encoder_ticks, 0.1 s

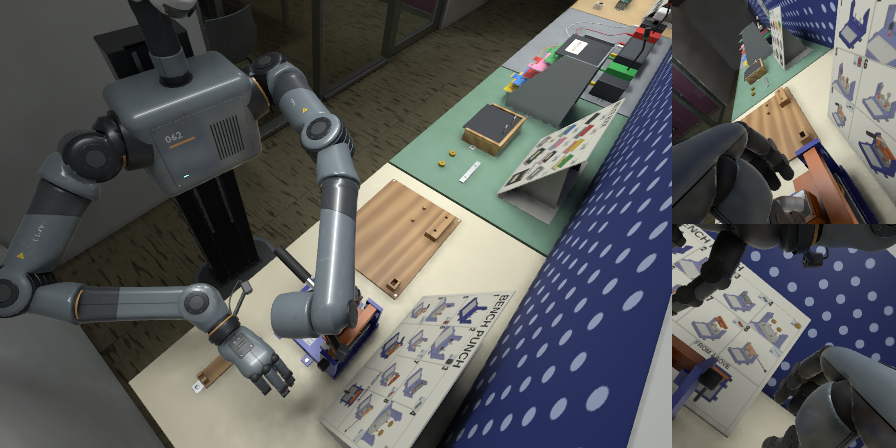R joints 26 61 -52 118 -9 -47 79, 611 -153 132, 49 8 -87, 86 13 50, 34, tips 17 21 124, 26 72 125, 6 72 124, -13 40 67. L joints 98 13 -98 40 -90 111 -36, 596 31 157, 2 6 -100, 24 -97 -5, 32, tips 17 -23 123, 26 -71 125, 6 -71 124, -13 -40 67. Torso joints 670. Base. Camera 787 -183 874, -44 40 -80, 64 77 4
2342,2740,1461,3387,1942,1508,2950,34,17,21,124,26,72,125,6,72,124,-13,40,67,3158,2201,933,2506,1024,3310,1643,32,17,-23,123,26,-71,125,6,-71,124,-13,-40,67,670,0,0,2048

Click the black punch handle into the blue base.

2341,2736,1459,3384,1936,1508,2951,34,17,22,124,26,72,125,6,72,124,-13,40,67,3202,2290,920,2631,1076,3286,1674,32,17,-23,124,26,-71,125,6,-72,124,-13,-40,67,673,0,0,2048
